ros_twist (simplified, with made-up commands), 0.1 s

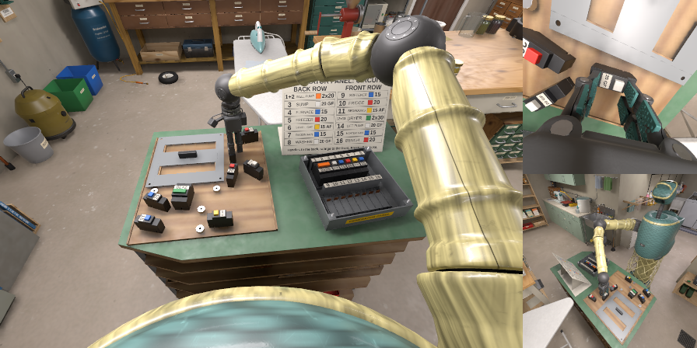R 828 87 959, 0 0 -100, 98 18 0, 41. Base. Head -1 48. Camera 129 -2 1564, 67 -1 -74, -2 -100 0

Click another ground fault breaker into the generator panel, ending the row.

twist: {linear: {x: 0.001, y: -0.001, z: 0.075}, angular: {x: 0.00, y: 0.00, z: 0.00}}
gripper: {position: 0.031}
cmd_vel: {linear: {x: 0.000, y: 0.000}, angular: {z: 0.00}}
head: {pan: 0.00, tilt: 0.00}
